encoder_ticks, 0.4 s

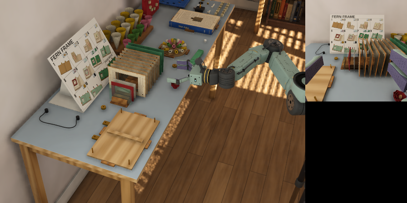R joints 64 93 -83 138 16 -74 -95, 790 27 207, 99 0 -14, 0 -100 0, 120. Torso joints 600. Base. Camera 330 1406 1220, 29 -72 -63, -92 -38 1
2781,3101,1105,3616,2230,1204,965,120,600,0,0,2048

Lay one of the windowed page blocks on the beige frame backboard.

2777,3093,1090,3606,2207,1213,967,80,600,0,0,2048
